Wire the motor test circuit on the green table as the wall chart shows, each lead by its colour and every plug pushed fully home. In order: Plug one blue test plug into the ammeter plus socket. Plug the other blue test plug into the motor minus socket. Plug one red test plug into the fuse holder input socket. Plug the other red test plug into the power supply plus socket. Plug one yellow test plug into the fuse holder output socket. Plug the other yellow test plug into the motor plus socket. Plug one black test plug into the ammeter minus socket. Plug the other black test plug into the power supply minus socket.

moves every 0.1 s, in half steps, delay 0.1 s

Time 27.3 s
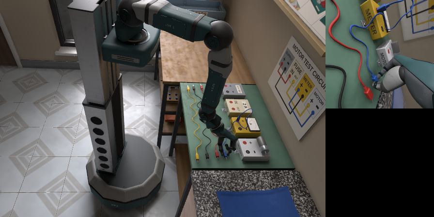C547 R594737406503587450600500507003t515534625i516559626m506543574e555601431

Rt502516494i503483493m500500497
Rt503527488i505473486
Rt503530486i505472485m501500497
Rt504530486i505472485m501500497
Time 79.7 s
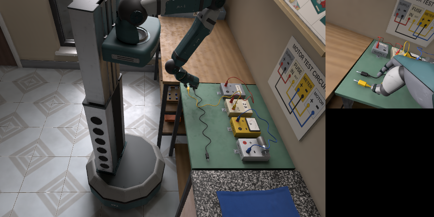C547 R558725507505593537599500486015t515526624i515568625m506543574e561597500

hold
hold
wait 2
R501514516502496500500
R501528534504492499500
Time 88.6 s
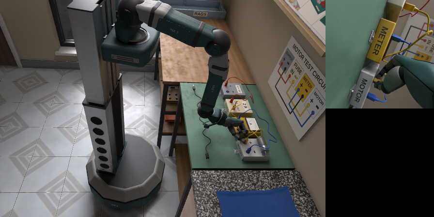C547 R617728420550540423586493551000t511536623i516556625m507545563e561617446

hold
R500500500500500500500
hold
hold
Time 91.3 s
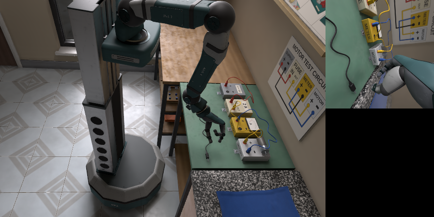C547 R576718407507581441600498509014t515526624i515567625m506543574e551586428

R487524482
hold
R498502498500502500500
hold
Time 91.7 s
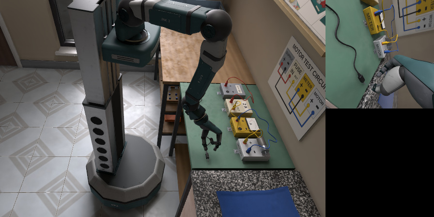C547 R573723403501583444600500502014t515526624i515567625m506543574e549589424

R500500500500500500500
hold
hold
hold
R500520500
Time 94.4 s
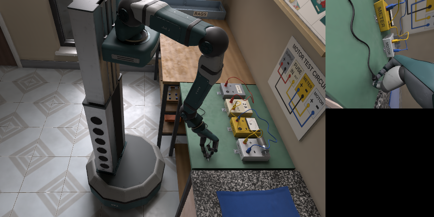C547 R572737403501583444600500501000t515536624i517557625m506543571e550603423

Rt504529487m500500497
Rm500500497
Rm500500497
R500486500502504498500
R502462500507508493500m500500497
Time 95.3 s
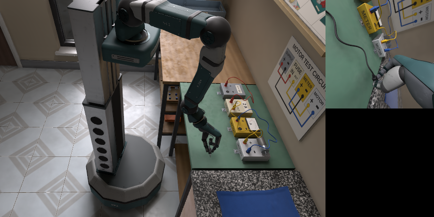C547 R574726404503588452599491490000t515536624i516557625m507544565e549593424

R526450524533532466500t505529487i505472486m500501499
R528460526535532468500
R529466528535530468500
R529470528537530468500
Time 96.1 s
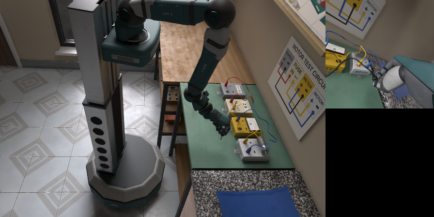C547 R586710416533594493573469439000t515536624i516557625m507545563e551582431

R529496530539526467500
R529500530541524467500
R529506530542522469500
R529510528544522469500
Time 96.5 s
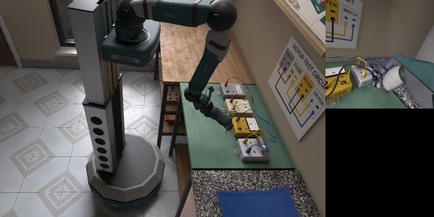C547 R593709424557581513551477417000t515536624i516557625m507545563e555587435

R530516526542520471500
R530522524538518474500
R527524518533514479500
R522528511526512484500
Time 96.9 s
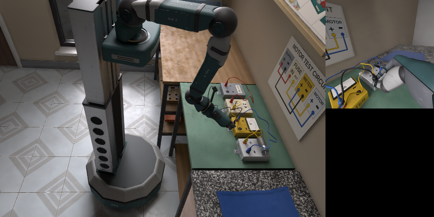C547 R600712429574563525536494407000t515536624i516557625m507545563e558596439

R517522505517508489500
R508512501
hold
hold
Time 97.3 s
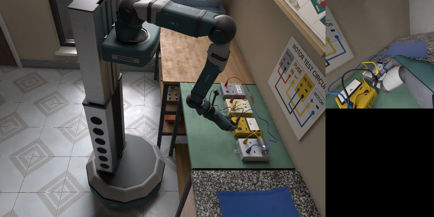C547 R603715431579555527532501405000t515536624i516557625m507545563e559600440

R498500500
hold
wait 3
R522500511502496502500
R542502524502492502500
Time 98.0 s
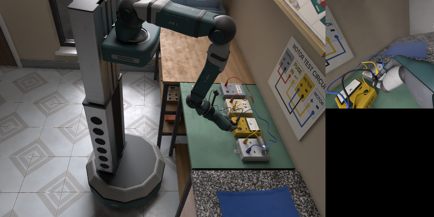C547 R603715431579556527532501405000t515536624i516557625m507545563e559600439

R553512530502490502500
R549522531502492502500
R536528523502494500500
R520526513502496500500
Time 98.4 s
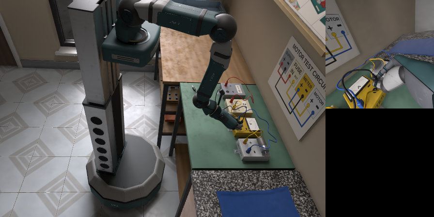C547 R613718436576556533537503407000t515536624i516557625m507545563e561602445

R509516505
hold
Rt503529487i505471485
hold
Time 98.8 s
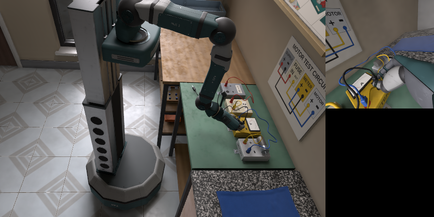C547 R615721438576556534539504408000t515536624i516557625m507545563e562605446

hold
R498504498
R498508498
R498508500
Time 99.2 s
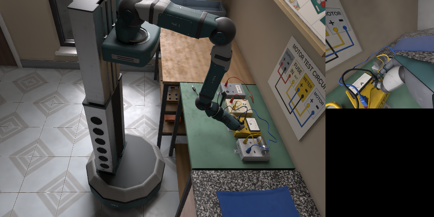C547 R615721438576556534539504408000t514536624i517557625m507545563e562605446

R500506500
R500508500500500502500
R500510500
hold
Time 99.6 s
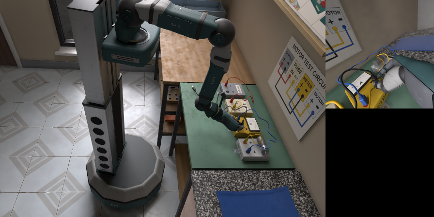C547 R615723438576556534539504408000t514536624i517557625m507545563e562607446

hold
R500508500
hold
hold
R500500500
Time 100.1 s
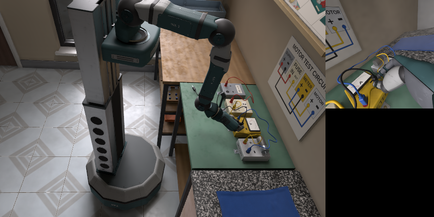C547 R615723438576556534539504408000t515536624i517557625m507545563e562607446

R500494500
R502492500
R500492500
hold
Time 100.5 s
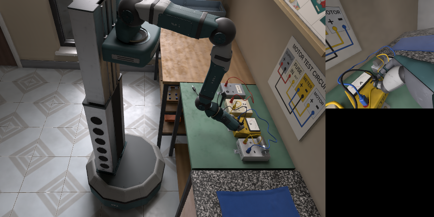C547 R615722438575556534539504408000t513536624i517557625m507545563e562605446

R500498500
hold
hold
hold
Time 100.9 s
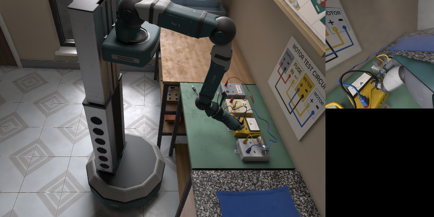C547 R615721438575556534539504408000t513536623i517557625m507545563e562605446

R500500500506502501500
R498500502512506502500
R498500502513506504500
R498500500509504505500
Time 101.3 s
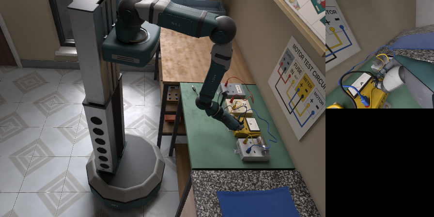C547 R615721438576555535536510407000t512536623i517557625m507545563e562604446

R500500500
hold
hold
R500504500504502501500
R500506500509504503500
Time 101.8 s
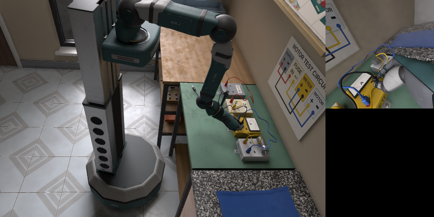C547 R615721438575555536535513407000t512536623i517557625m507545563e562603446

R500506500507504503500
R500506500
R500508500
R500510500
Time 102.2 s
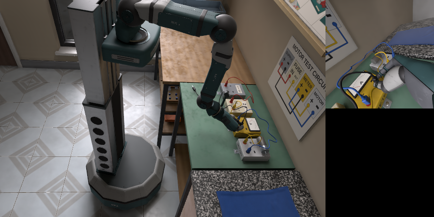C547 R615722438575555537533517407000t513536624i517557625m507545563e562603446

hold
hold
hold
R500500500
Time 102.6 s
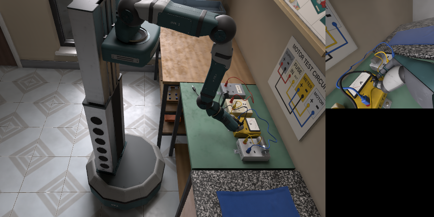C547 R615722438575555537533517407000t514536624i517557625m507545563e562603446

R500494500
R500492500
R500492500
R500494500
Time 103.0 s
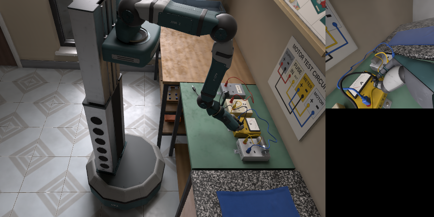C547 R615721438575555537533517407000t512536623i517557625m507545563e562602446

hold
hold
hold
R504504499502502502500
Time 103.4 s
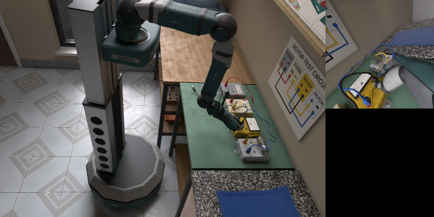C547 R615721438575555537533517407000t512536623i517557625m507545563e562601446

R506508497505502503500
R506508497504502501500
R502506500
R500506500
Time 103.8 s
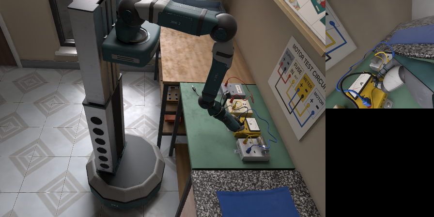C547 R616722438575555537531520407000t512536623i517557625m507545563e562602446

R500508500
hold
hold
hold
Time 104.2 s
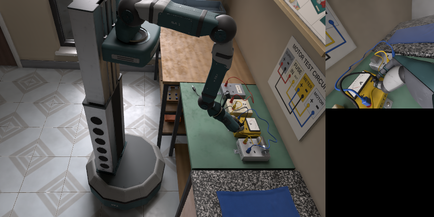C547 R616723438575555537532520407000t512536623i517557625m507545563e562603446

R500506498
R500512498
R500518500
R500518500
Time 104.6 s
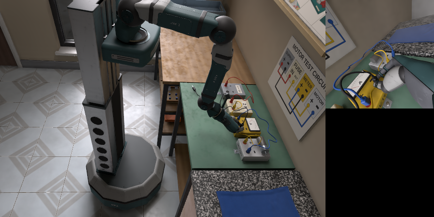C547 R616725438575555537531520407000t513536624i517557625m507545563e562604446

R500518500
R500522500500500502500
R500524500
R500524500
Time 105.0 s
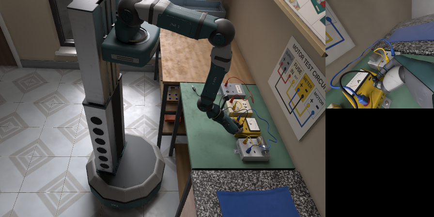C547 R616727438575555537531520407000t514536624i517557625m507545563e562607446

R500522500
hold
R502512500
R500504502
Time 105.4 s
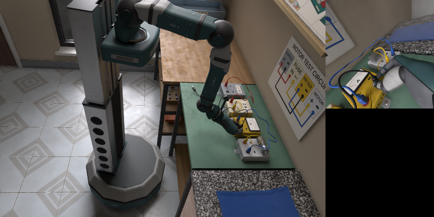C547 R616727438575554537532519407000t515535624i518556625m507545563e562608446

R500504502
hold
R500506500
hold
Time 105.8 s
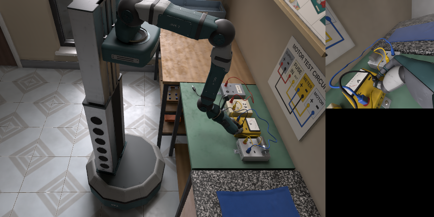C547 R616727438575555537531520407000t513536624i517557625m507545563e562607446

R502500500500500500500
hold
hold
R500502500
R500500500
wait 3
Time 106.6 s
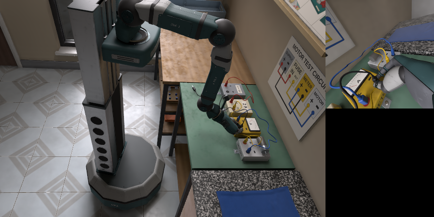C547 R616727438575555537531520407000t513536624i517557625m507545563e562607446

hold
R500502500t506526489i504475488m500500501
R500506500t504511496i501490495m500499505
Rt503495500i499506500m500499509
R500506500500500502500t503491501i499511501m500499506
Rt502490501i498512501
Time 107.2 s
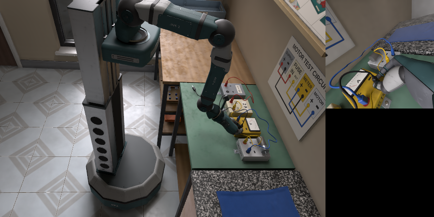C547 R616727438575555537531520407003t514533624i516559625m507543569e562607446

R500502500m500500502
Rt500497500i498508501
Ri498507501m500500502
Rt500501500i498508501m499500502
R498502498
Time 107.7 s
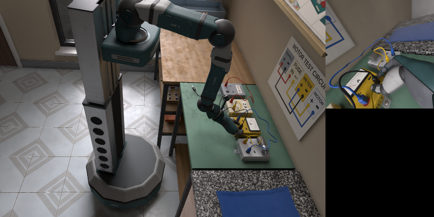C547 R616727438575555537531520407013t515526624i516564625m507543572e562607446

R487494494500502502500i498509501m500500502
R474484488500504502500
R455466483499504504500
R434450480497504509500i500498500
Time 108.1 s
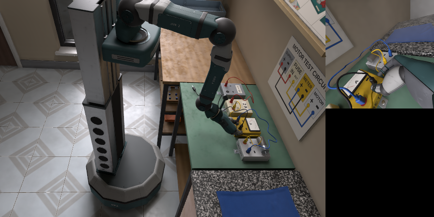C547 R612725436575556536530520407017t515526624i514573626m507543574e561605445

R413440487492500515500i501495500
R399438502490494524500i501495500
R405444537486482525500
R423458577483468523500
